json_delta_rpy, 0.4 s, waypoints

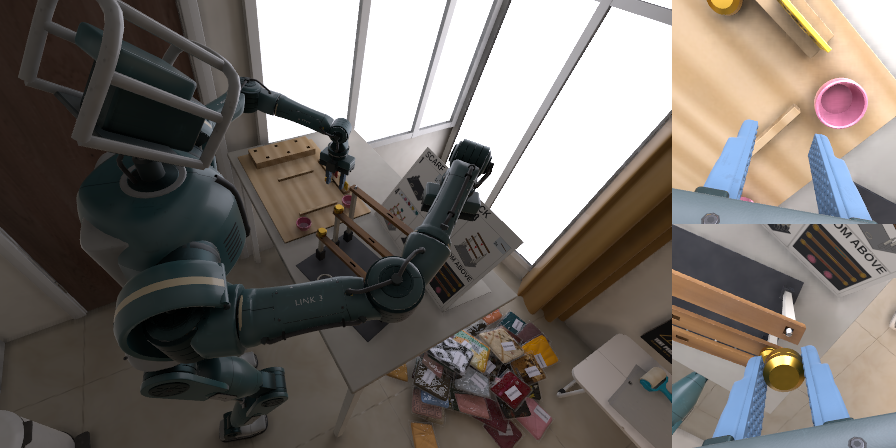R 580 -99 300, -1 0 -100, 86 -50 -1, 28. L 487 332 100, -1 -1 -100, 67 -74 0, 41. Base. Camera 158 -492 869, 26 62 -74, 95 -31 8

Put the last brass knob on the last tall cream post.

{"right": {"position": {"x": -0.1, "y": 0.0, "z": 0.3}, "grip": 0.00}, "left": {"position": {"x": 2.7, "y": 19.9, "z": -1.3}, "rotation": {"roll": 0.5, "pitch": 0.3, "yaw": 26.1}}, "base": {"forward": 0.0, "left": 0.1, "turn_left": 0.0}}
